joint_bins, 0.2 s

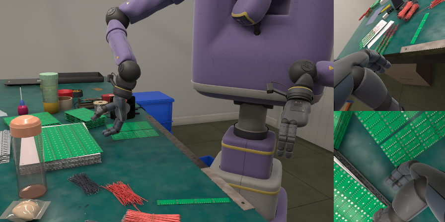R joints 21 67 -65 108 25 -59 -85, 343 -445 814, 68 -50 -54, -44 32 -84, 53, tips 17 6 106, 26 75 107, 7 75 107. L joints 24 35 -72 120 -5 -82 76, 334 121 853, 0 0 -100, -100 0 0, 83, tips 17 11 104, 26 -92 107, 7 -92 107. Torso joints 442. Camera 1093 103 1135, -89 -37 -28, -39 92 3

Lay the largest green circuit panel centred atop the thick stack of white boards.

123 137 128 156 121 112 142 171 128 128 128 128 127 128 128 128 128 128 128 128 128 128 128 128 255 128 128 128 128 128 128 128 128 128 128
